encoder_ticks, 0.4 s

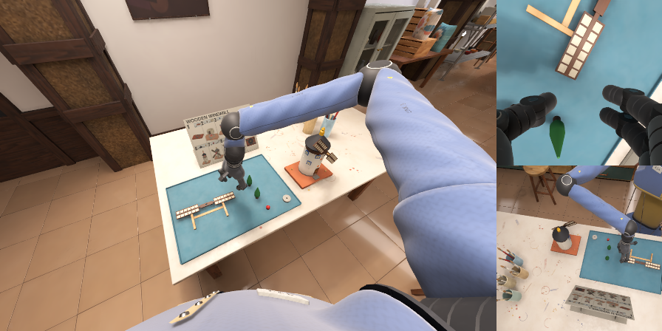R joints 93 20 -107 118 -71 -17 140, 636 46 117, 19 10 -98, 68 71 20, 54, tips 0 -39 176, 15 38 178, -15 37 178. Torso joints 721. Base. Head -3 47. Camera 137 -8 776, 68 -3 -74, -5 -100 0
3108,2276,835,3391,1244,1859,3645,54,0,-39,176,15,38,178,-15,37,178,721,0,0,2048,2017,2583

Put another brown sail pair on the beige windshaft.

3088,2172,824,3301,1225,1945,3837,54,0,-39,176,15,37,178,-15,37,178,724,0,0,2048,2019,2583
